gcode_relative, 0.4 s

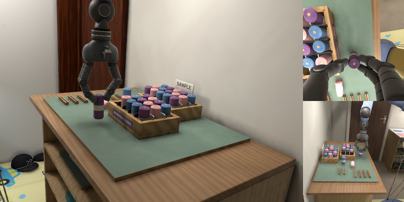R 557 -96 111, -1 -1 -100, -99 -12 1, 24, tips 0 -25 177, 15 22 178, -15 22 178. Base. Camera 479 -918 339, 29 92 -28, 96 -28 8

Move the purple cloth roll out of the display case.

G91 G1 X-0.9 Y0.1 Z-12.9 A0.0 B0.0 C0.0 S9.7
